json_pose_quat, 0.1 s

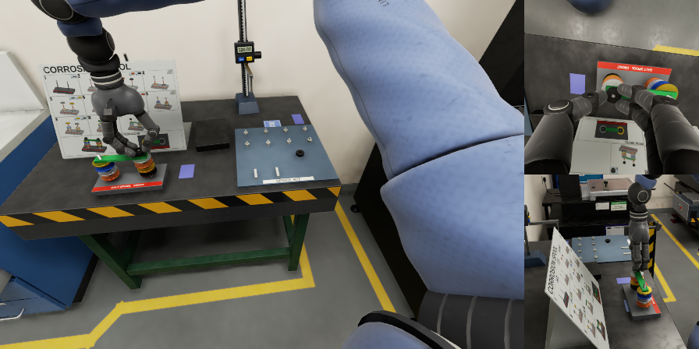R 753 86 130, 0 0 -100, 21 98 0, 15, tips 0 -19 176, 15 19 178, -15 18 177. Base. Camera 133 -34 530, 67 -27 -69, -38 -93 0
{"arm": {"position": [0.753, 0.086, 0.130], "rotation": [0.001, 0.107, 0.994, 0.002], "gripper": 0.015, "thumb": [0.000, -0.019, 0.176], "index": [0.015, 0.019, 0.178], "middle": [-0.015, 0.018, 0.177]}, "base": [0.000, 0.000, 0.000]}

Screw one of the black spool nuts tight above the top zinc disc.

{"arm": {"position": [0.752, 0.087, 0.129], "rotation": [0.000, 0.316, 0.949, 0.002], "gripper": 0.001, "thumb": [0.000, -0.009, 0.173], "index": [0.015, 0.012, 0.176], "middle": [-0.015, 0.012, 0.175]}}
